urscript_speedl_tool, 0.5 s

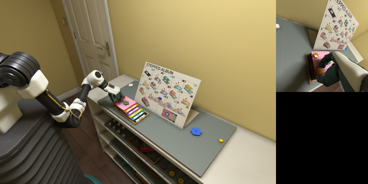R -204 670 923, 0 100 0, 100 0 2, 30, tips 14 24 125, 24 69 125, 6 69 125, -10 40 65, -21 39 59. Base. Camera 1558, -5 56 83, 100 8 0

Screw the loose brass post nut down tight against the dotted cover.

speedl(in_tool([0.000, 0.000, 0.005, 0.00, 0.00, -0.45]), a=5)
rq_move(184)
set_thumb([0.001, 0.002, 0.000])
set_index([0.000, 0.000, 0.000])
set_middle([0.000, 0.000, 0.000])
set_ring([0.000, 0.000, 0.000])
set_little([0.000, 0.000, 0.000])
set_base([0.000, 0.000, 0.000])
